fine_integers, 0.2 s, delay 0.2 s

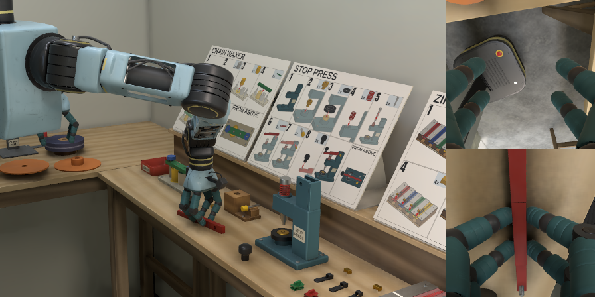R 413 -260 816, 0 -1 -100, -99 10 0, 7, tips 18 -12 129, 19 11 129, -19 11 129, -19 -12 129. L 347 264 939, 0 0 -100, 91 -42 0, 62, tips 19 39 131, 19 -39 131, -19 -39 131, -19 40 131. Base. Camera -691 -1350 1432, 71 65 -27, 68 -73 1
41278,-26021,81616,21009,-23283,43,686,1833,-1249,12945,1857,1056,12945,-1857,1116,12926,-1857,-1188,12932,34717,26429,93945,26426,16980,85,6246,1861,3939,13094,1857,-3927,13088,-1857,-3942,13094,-1857,3951,13103,0,0,0

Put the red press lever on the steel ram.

41262,-25962,84114,21012,-23285,50,0,1833,-402,12627,1857,-386,12273,-1857,-295,12302,-1857,261,12299,34714,26461,93937,26425,16980,93,6286,1860,3911,13111,1857,-3936,13078,-1857,-3956,13089,-1857,3951,13096,-2,1,0
